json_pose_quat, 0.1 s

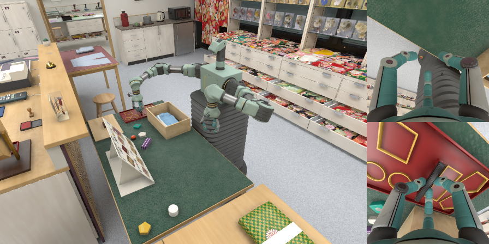R 541 -410 43, 0 0 -100, -100 0 0, 19, tips 0 -13 148, 16 12 149, -15 12 148. L 330 330 200, 0 1 -100, 89 -46 0, 50, tips 0 33 146, 28 -17 147, -29 -16 146. Base. Camera 998 1226 972, -39 -74 -55, -87 49 -4
{"right": {"position": [0.541, -0.410, 0.043], "rotation": [0.002, -0.706, 0.708, 0.000], "gripper": 0.019, "thumb": [0.000, -0.013, 0.148], "index": [0.016, 0.012, 0.149], "middle": [-0.015, 0.012, 0.148]}, "left": {"position": [0.330, 0.330, 0.200], "rotation": [0.003, -0.855, -0.519, -0.002], "gripper": 0.050, "thumb": [0.000, 0.033, 0.146], "index": [0.028, -0.017, 0.147], "middle": [-0.029, -0.016, 0.146]}, "base": [0.000, 0.000, 0.000]}

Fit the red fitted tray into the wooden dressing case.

{"right": {"position": [0.542, -0.409, 0.085], "gripper": 0.003, "thumb": [0.000, -0.001, 0.143], "index": [0.014, 0.004, 0.147], "middle": [-0.013, 0.004, 0.146]}, "left": {"thumb": [0.000, 0.034, 0.146], "middle": [-0.029, -0.017, 0.147]}}
